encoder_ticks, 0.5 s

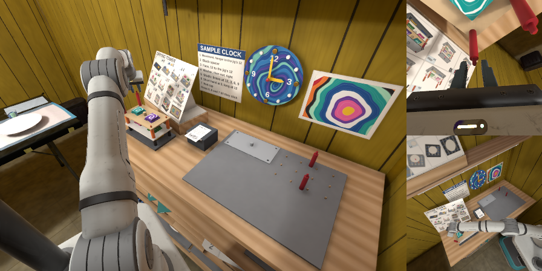R joints -67 57 47 -2 45 4, 398 769 224, 23 46 -86, -89 45 0, 25. Torso joints 557. Camera 114 -206 660, 46 63 -63, 79 -61 -4
1289,2702,2581,2023,2559,2099,25,557

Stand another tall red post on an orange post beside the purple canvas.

1358,2549,2818,2073,2507,2002,30,557
